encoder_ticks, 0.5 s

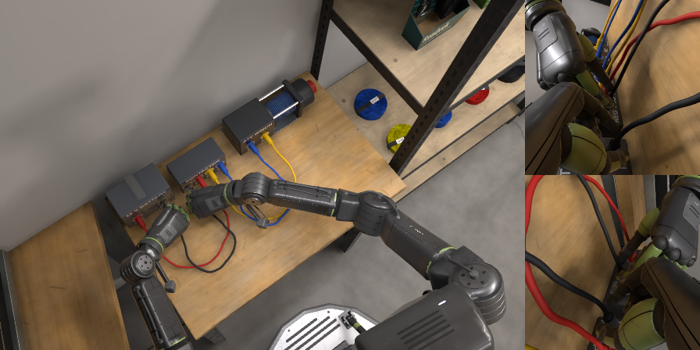R joints 53 4 -56 63 52 -41 -61, 627 90 45, 62 5 -78, -1 100 5, 12, tips 15 28 125, 15 66 126, 7 43 74, -10 40 66, -21 39 59. L joints 37 24 -20 70 79 -61 -99, 626 172 44, 59 -17 -79, 1 98 -21, 11, tips 15 -28 125, 15 -66 126, 6 -43 74, -10 -40 66, -21 -39 60. Torso joints 467. Base. Camera 175 210 1408, 28 -21 -94, -58 -81 1
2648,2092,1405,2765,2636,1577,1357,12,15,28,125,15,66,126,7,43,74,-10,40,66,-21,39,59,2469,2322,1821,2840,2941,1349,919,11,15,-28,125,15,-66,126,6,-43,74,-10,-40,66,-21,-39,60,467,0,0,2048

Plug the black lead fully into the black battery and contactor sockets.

2648,2090,1407,2756,2647,1579,1349,0,15,40,125,16,55,126,6,44,74,-10,40,66,-21,39,59,2473,2320,1822,2829,2944,1349,910,0,15,-41,125,16,-53,126,6,-44,74,-10,-40,66,-21,-39,60,467,0,0,2048
